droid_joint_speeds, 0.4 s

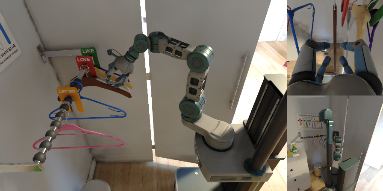R joints 40 -10 -10 99 -31 51 136, 602 -203 1192, 64 1 -77, -54 -71 -46, 49, tips 0 -34 157, 34 0 157, 0 34 157, -34 0 158. Torso joints 576. Base. Camera 370 631 1767, 7 -77 -64, -100 -3 -8

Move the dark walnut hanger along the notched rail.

[-0.04, 0.02, 0.04, 0.03, 0.06, -0.06, -0.05, 0.71, 0.000, 0.005, 0.000, -0.003, 0.000, 0.000, 0.000, -0.002, 0.000, 0.004, 0.000, 0.000, 0.000, 0.000, 0.000, 0.000]
